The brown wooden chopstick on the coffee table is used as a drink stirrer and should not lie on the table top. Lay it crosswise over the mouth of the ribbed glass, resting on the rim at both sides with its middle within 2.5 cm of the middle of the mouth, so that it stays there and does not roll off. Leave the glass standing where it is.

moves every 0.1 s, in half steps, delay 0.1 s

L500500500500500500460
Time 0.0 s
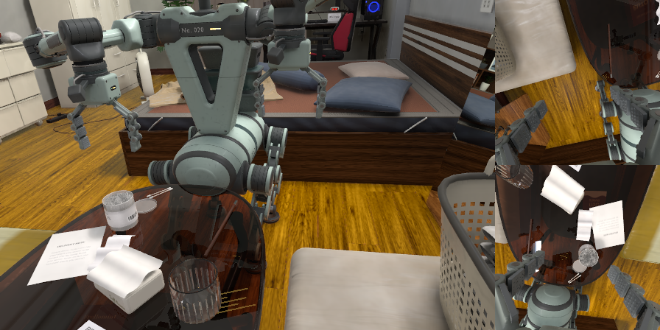C526 R420572424500600500403500523116e365524487 L521562434500600500403500523116e583482490

L505510505494500501460
L514524511485500503460
L526544522476502507500
L536564532470502508500
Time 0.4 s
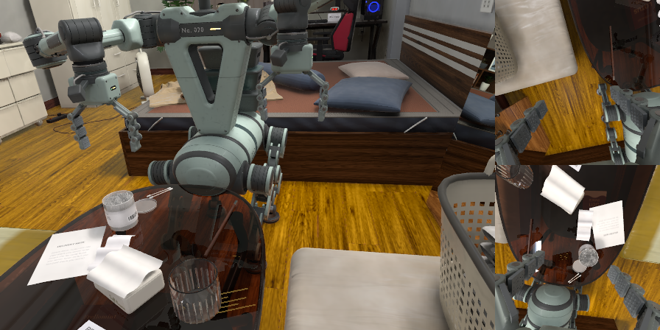C526 R420572424500600500403500523116e365524487 L525567437497599489403500524113e591489496

L530562533472500506460
L515546524481500504460
L508536518487500503460
L509536516489500502460e514646540
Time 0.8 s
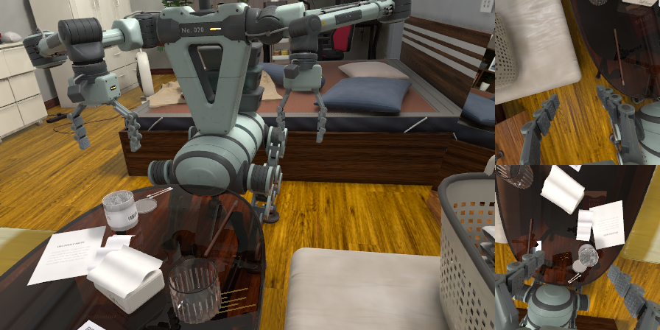C526 R420572424500600500403500523116e365524487 L529577442493596474403500524073e601511507

L507536516489502502460e497658542
L497544516492500500468e492610535
L478564516496500499500
L461566510e493502476
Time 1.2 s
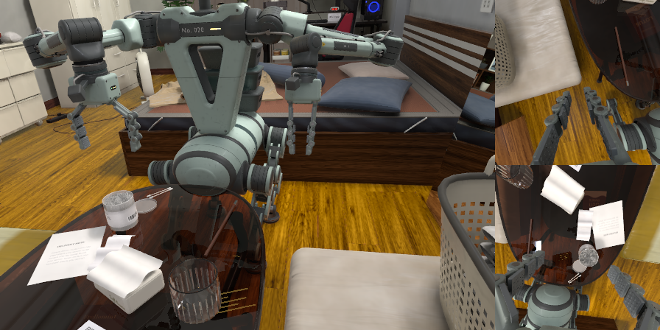C526 R420571424500600500403500523116e365524487 L527589446491594467403500525024e601541515

L457546499e480542467
L455526492e464580468
L455520490e460576467
L448522487e456568460
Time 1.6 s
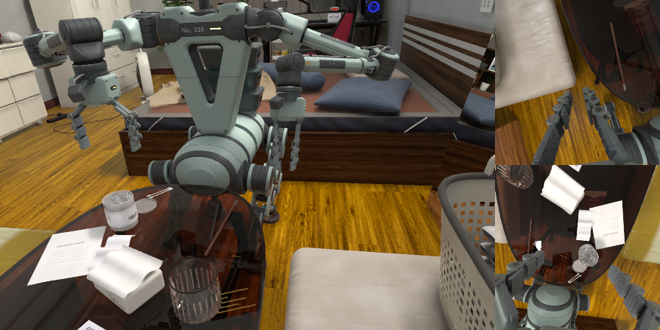C526 R420572424500600500403500523116e365524487 L517597445492594467403500525024e595554508

L429526480
L412530473500502500500
L406530470
L408532470500502502500
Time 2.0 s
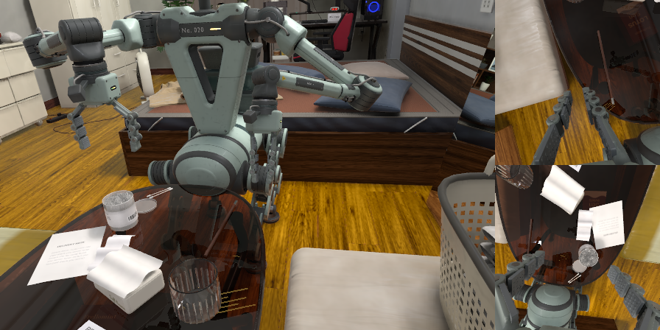C526 R420572424500600500403500523116e365524487 L502603440492594467403501526024e582568499

L410536470
L416542472
L431548477
L450548483500502502500
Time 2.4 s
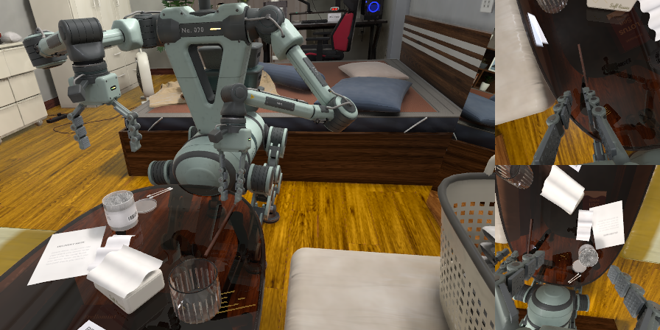C526 R420572424500600500403500523116e365524487 L482611434491594467404500526024e563580489

L473542490
L491528496
L500514500
hold
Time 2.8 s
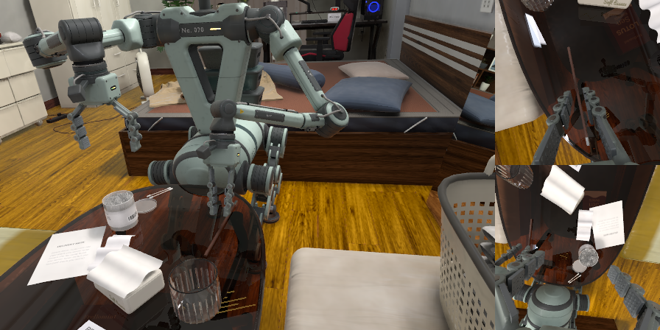C526 R420572424500600500403500523116e365524487 L477619432490594467404500527024e556584488

hold
hold
hold
L502510498
L502518498
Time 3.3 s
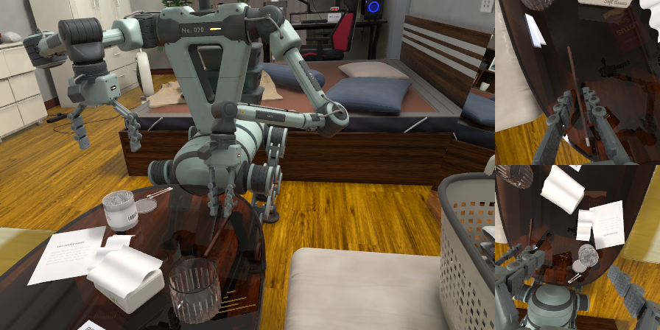C526 R420572424500600500403500523116e365524487 L477619432490594467404500527024e557584489

L500524500
L500524500
L500522500
L500518500
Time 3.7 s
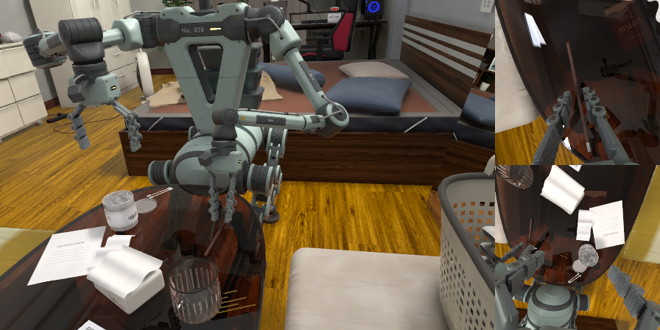C526 R420572424500600500403500523116e365524487 L477624432490594467404500527024e557585490

L500514500
L500508500
L500504500
hold
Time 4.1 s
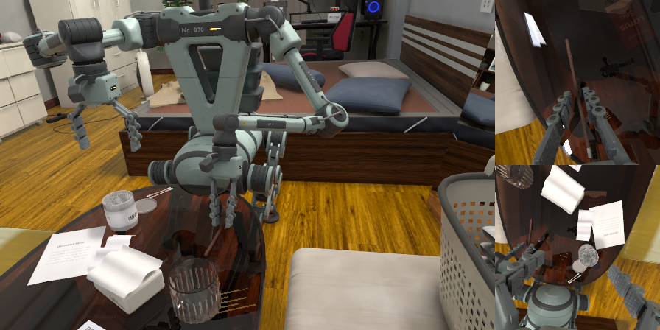C526 R420572424500600500403500523116e365524487 L477627432490594467404500527024e557585491

hold
L500502500500502500476
hold
L500502500500500500500
hold
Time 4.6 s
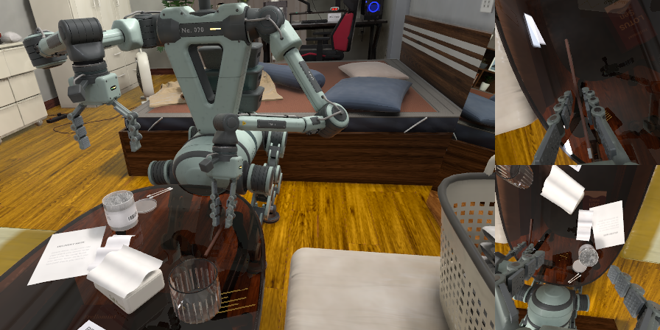C526 R420572424500600500403500523116e365524487 L477627432490594467404500528018e557585491

hold
hold
hold
hold
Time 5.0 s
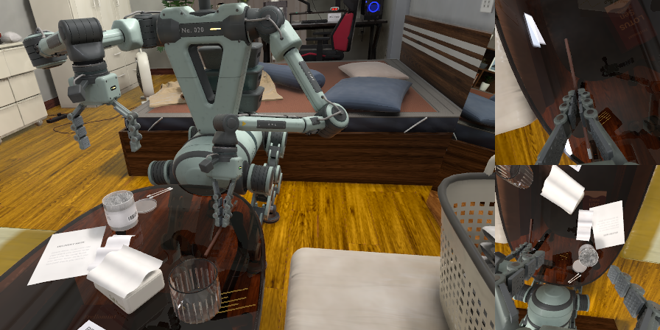C526 R420572424500600500403500523116e365524487 L477627432490594467404500528005e557585491

L500492500
L500478500
L499456494
L499434485
L496422471
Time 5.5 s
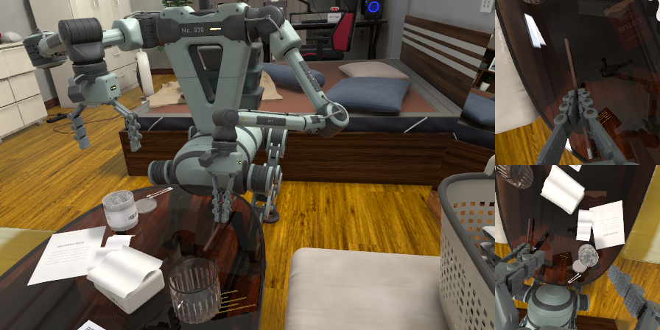C526 R420572424500600500403500523116e365524487 L477620431490594467404500528005e556584488

L493422449
L493432427
L490446412
L490460404e463462445
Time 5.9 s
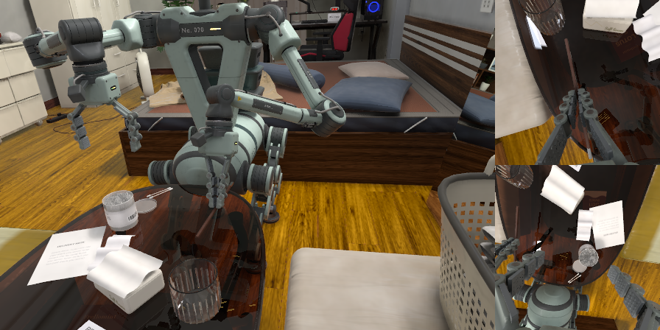C526 R420572424500600500403500523116e365524487 L476605420490594468404500528005e551579479

L489470399
L488478395
L488486395
L490494396
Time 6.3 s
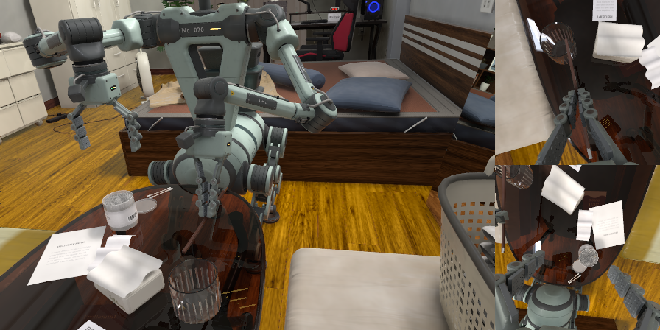C526 R420572424500600500403500523116e365524487 L473598395490594468404499528005e539569465

L490498394
L489502401
L490508414
L494512433
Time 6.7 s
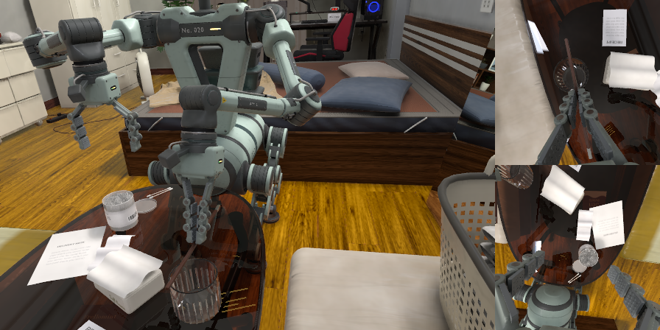C526 R420572424500600500403500523116e365524487 L471597373490594469404499528005e526560457

L497514456
L499512477
L500508490
hold
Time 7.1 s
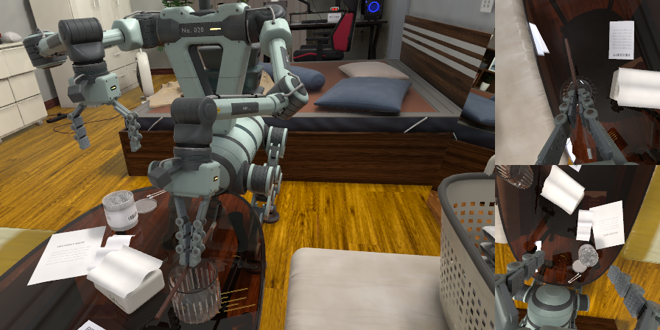C526 R420572424500600500403500523116e365524487 L470600365490594467404500528005e521557456

hold
hold
L502510502
L501520504
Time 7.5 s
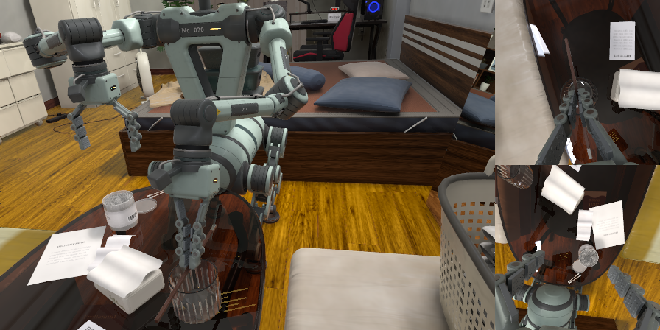C526 R420572424500600500403500523116e365524487 L470600365490594467404500528005e522557456

L501522504
L502520502
L500514500
L500512500
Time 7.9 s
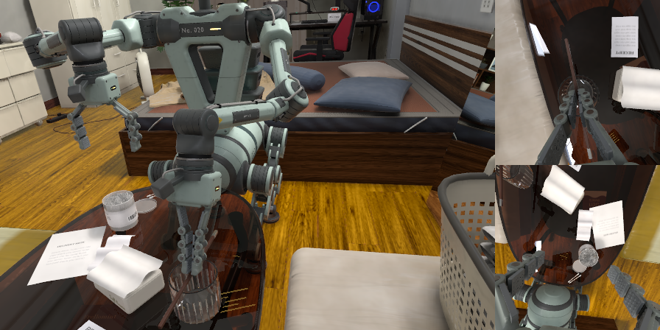C526 R420572424500600500403500523116e365524487 L470605366490594467404500528005e522559457

hold
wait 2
L500502500500500500518
hold
hold
